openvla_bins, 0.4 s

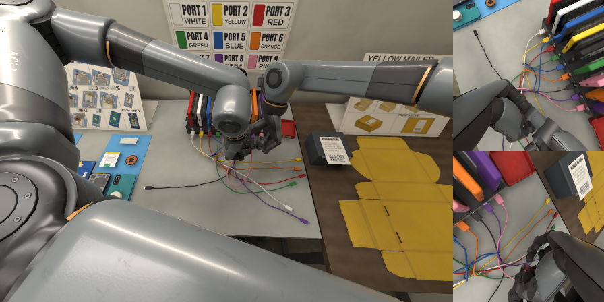R 77 -13 538, -68 63 39, 73 49 49, 9, tips 18 28 108, 25 63 109, 6 44 71, -13 41 64. L 71 -10 530, 70 18 69, 68 -44 -58, 1, tips 16 -35 123, 24 -53 125, 6 -53 124, -14 -42 57. Base. Head 18 58. Camera 576, 0 -54 -84

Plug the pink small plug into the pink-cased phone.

151 117 122 127 130 129 19 128 129 128 128 128 128 128 128 129 128 128 129 128 128 128 128 128 128 0 128 126 127 128 129 127 128 129 127 128 128 128 128 128 128 128 128
